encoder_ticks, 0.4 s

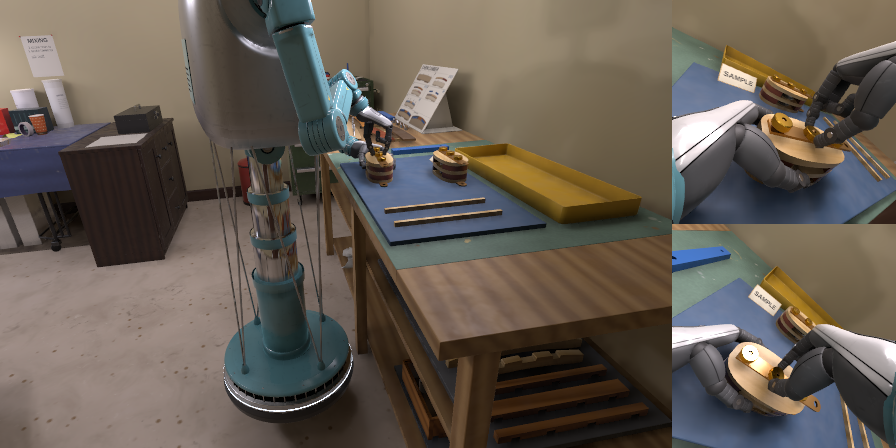R joints 9 12 -54 117 -23 -101 71, 335 -78 951, 0 1 -100, 93 -38 0, 10, tips 15 29 125, 15 64 126, 7 45 63. L joints 29 25 -83 75 20 15 96, 340 -62 901, -25 -92 -31, -97 24 6, 71, tips 16 -3 124, 22 -90 125, 4 -88 125. Torso joints 467. Base. Camera -218 -1164 1266, 32 85 -41, 93 -37 -5
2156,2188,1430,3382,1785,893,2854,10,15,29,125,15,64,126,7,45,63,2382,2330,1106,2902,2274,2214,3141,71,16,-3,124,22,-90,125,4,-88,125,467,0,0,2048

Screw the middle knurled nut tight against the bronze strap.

2158,2185,1429,3381,1785,891,2852,15,15,27,125,15,68,126,7,45,63,2386,2331,1101,2902,2277,2210,3148,55,19,-18,124,22,-78,125,2,-85,125,467,0,0,2048
